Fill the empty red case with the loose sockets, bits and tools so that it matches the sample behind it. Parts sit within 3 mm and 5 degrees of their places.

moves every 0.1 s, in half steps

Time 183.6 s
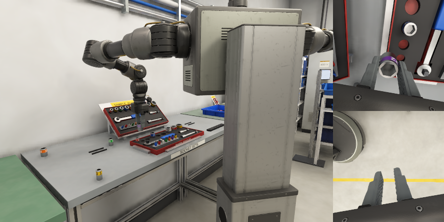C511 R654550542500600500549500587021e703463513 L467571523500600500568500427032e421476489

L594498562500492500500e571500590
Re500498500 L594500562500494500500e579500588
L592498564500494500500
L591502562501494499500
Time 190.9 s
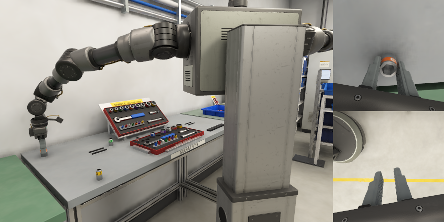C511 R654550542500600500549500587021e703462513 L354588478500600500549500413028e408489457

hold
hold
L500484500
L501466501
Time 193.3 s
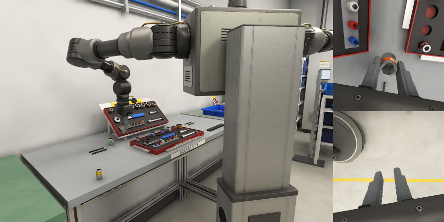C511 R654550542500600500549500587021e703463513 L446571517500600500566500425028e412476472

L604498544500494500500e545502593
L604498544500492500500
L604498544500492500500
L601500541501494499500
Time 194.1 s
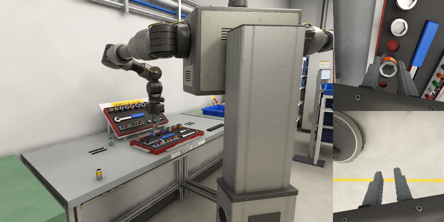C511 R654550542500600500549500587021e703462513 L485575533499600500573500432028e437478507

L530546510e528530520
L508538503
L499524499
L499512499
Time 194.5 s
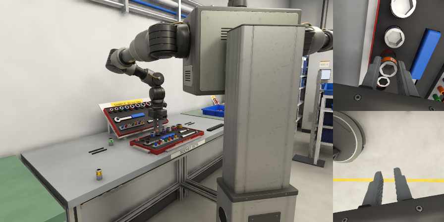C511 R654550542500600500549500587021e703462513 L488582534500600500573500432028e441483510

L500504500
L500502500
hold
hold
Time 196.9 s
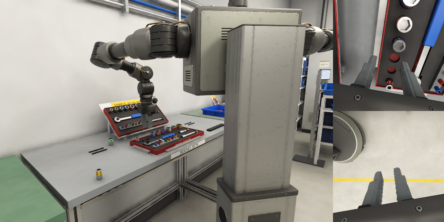C511 R654550542500600500549500587021e703462513 L471573524500600500569500428042e427477497

L403500452500510500500
L405502456500510500500
L403500460499510501500
L402500464499510501500
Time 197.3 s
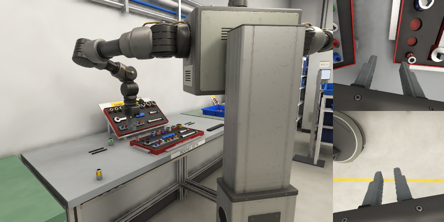C511 R654550542500600500549500587021e703462513 L451573515500600500564500423042e415476478

L397500471500508500500e466490422
L397502477500508500500e473492429
L404512481501508501500e480494442
L417522483501508501500
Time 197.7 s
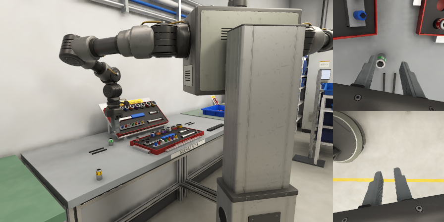C511 R654550542500600500549500587021e703462513 L430575510500600500559500419042e409474464

L448528489
L476530495499502501500
L494520500
hold
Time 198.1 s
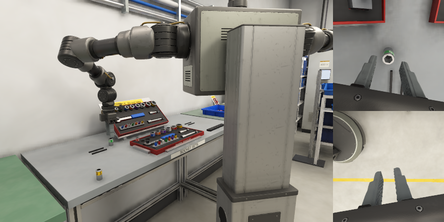C511 R654550542500600500549500587021e703462513 L425580509500600499558500418042e408476462

hold
hold
hold
L500516500
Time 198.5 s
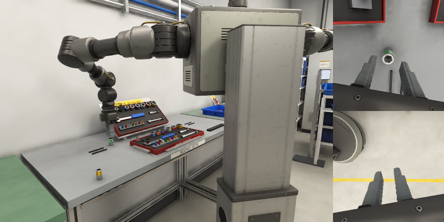C511 R654550542500600500549500587021e703462513 L425580509500600500558500418042e408476462

L501534501500502500500
L501542501
L501538501
L500524500
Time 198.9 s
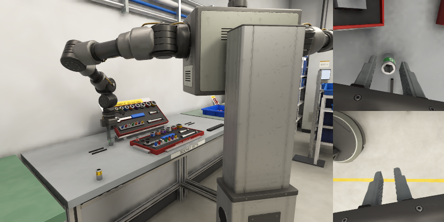C511 R654550542500600500549500587021e703462513 L425588510500600499557500418042e409480465

hold
hold
L501500499501500499470
hold
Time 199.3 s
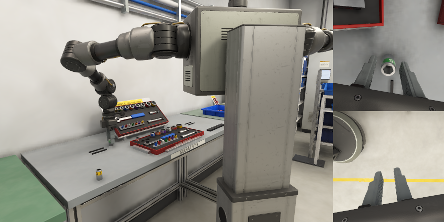C511 R654550542500600500549500587021e703462513 L425588509500600500557500418035e409480465

L500500500500500500500
hold
hold
hold
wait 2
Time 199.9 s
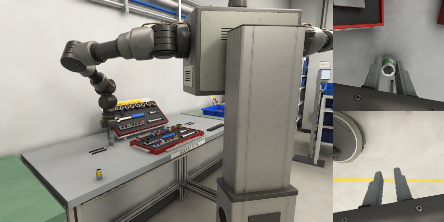C511 R654550542500600500549500587021e703462513 L425588510500600500557500418023e409480465

L500484500
L501466499
L507440502
L520422503500498500500
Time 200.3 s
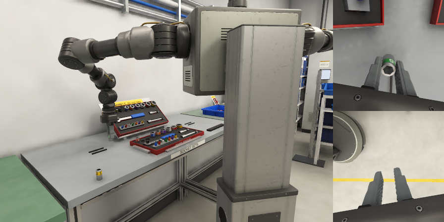C511 R654550542500600500549500587021e703462513 L426580510500600500557500418023e408478462

L548430509500494500500
L579454516500490500500e509478536
L599480522499488501500
L603494523497486500500
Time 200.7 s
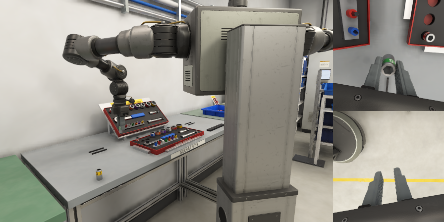C511 R654550542500600500549500587021e703462513 L443571513499600500563501422023e410473468

L607500522499486499500
L606500520501486499500
L604500519501486499500
L599506519500486500500e551506584
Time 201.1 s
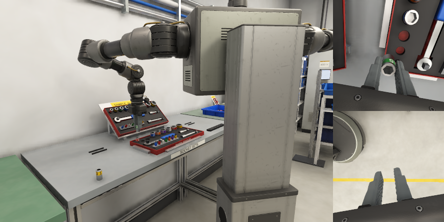C511 R654550542500600500549500587021e703462513 L464572517500600500571501429023e418476485

L578526514499490499500
L554542512499494499500
L527546505
L507538502
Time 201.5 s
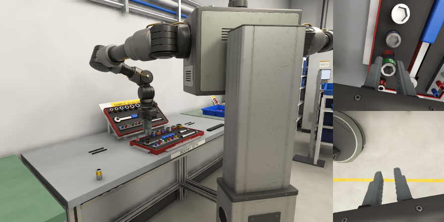C511 R654550542500600500549500587021e703463513 L474580519500600499574500432023e426481496

L499524499
L499512499
hold
L500502500
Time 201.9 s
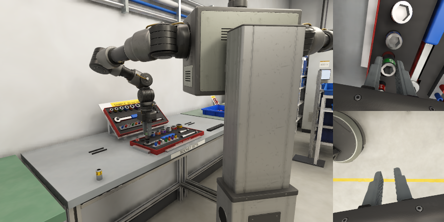C511 R654550542500600500549500587021e703463513 L474582519500600500574500432023e426483495

hold
L500500500
hold
hold
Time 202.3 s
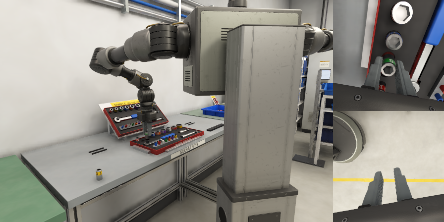C511 R654550542500600500549500587021e703463513 L474582519500600500574500432023e427483496

hold
L500502500
L500504500
L500510500
L500514500
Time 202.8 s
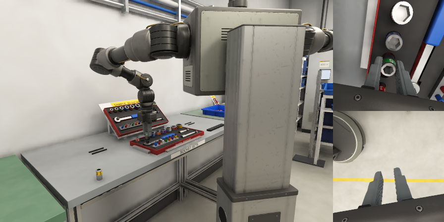C511 R654550542500600500549500587021e703463513 L474584519500600500574500432023e427484496

L500516500
L500514500501500501510
L500508500501500501509
hold
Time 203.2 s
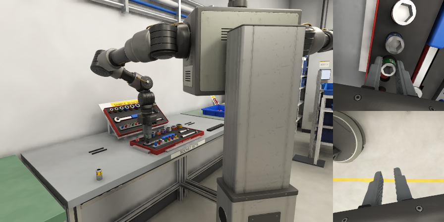C511 R654550542500600500549500587021e703463513 L474586519499600500573500432028e427486496

hold
L501498499
L500484500
L499466499
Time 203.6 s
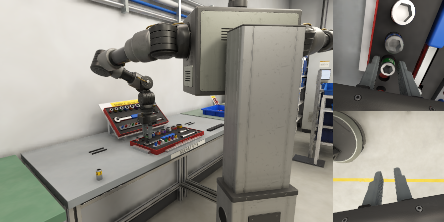C511 R654550542500600500549500587021e703463513 L474585519499600500574501432032e427485496

L493444484499498499500
L481432466500494500507e471452470
L466450439500490500500e456462445
L453478414500488500500
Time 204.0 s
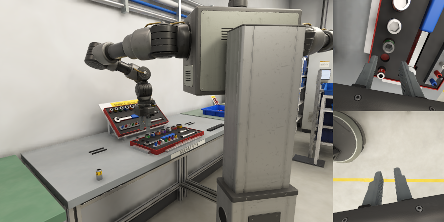C511 R654550542500600500549500587021e703462513 L470574513500600501576501435039e421477489

L448496403499488499500
L445500400500486500500
L447502401500486500500
L447502401499486501500
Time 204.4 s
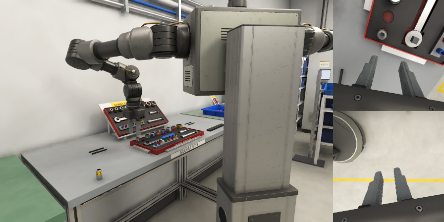C511 R654550542500600500549500587021e703463513 L459573493500600501582500443039e410478468

L448500403497486500500
L447500401500486500500
L447500401500488500500
L448500400500488500500
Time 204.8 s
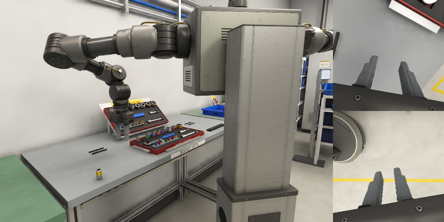C511 R654550542500600500549500587021e703463513 L448573472500600500587500451039e405477439

L452500402500486500500
L457500397500486500500
L465500395500486500500e538482346
L475500391499486501500e551488354
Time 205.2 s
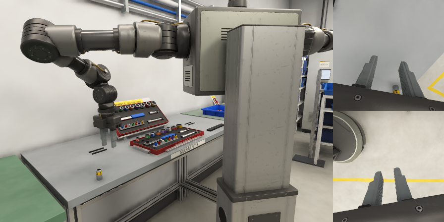C511 R654550542500600500549500587021e703463513 L439573451500600500591500460039e409473407

L488500392500486500500e560488358
L498502391500486500500e570482368
Re499502501 L506510397500486500500e574488384
Re501500501 L509518408500488500500e572498402
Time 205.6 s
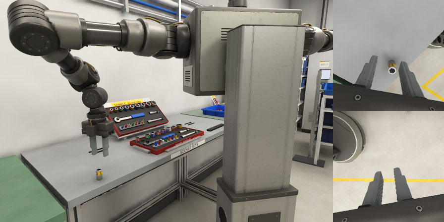C511 R654550542500600500549500587021e703463513 L438574429500600500595500469039e423470380

L505528442e548510437
L503532475e522520474
L500522494
hold
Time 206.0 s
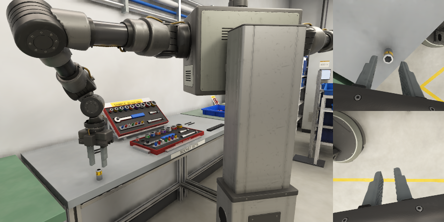C511 R654550542500600500549500587021e703463513 L439580421500600501596500472039e430473372

L500502500499498501500
L500500500
L500500500500500500500
L500508500
